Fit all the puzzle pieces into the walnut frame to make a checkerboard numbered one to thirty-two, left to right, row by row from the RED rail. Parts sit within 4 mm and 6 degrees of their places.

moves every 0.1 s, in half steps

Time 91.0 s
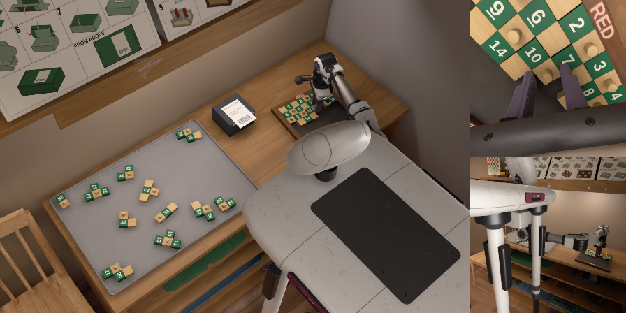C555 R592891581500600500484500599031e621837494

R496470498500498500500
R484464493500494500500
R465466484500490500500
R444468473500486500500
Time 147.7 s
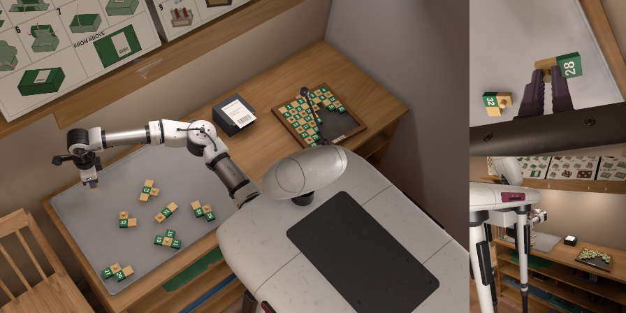C555 R397878482499600500472500596010e491825494

R616496545499542497500
R616498544498542499500
R617500546500542500500
R617502546501542498500
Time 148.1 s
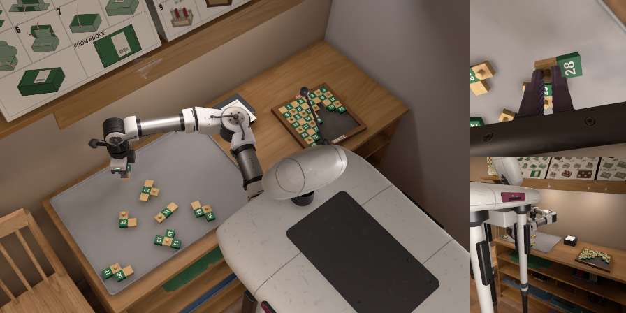C555 R422877492499600500503500600010e516823504

R616502545499542497500
R616502545498542499500e613502511
R616502545498542499500
R616502545498542499500
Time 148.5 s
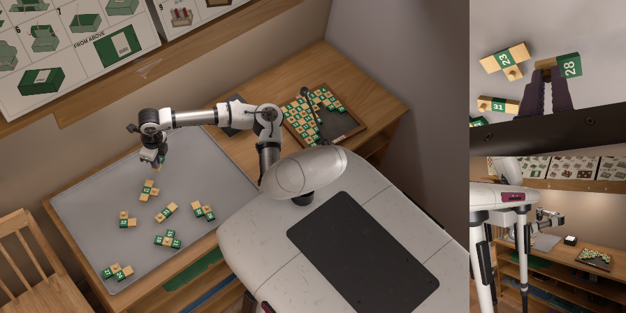C555 R450878503499600500537500593010e542823507

R615500547501542498500
R615500547501542498500
R614500545500542500500
R614498545498542499500
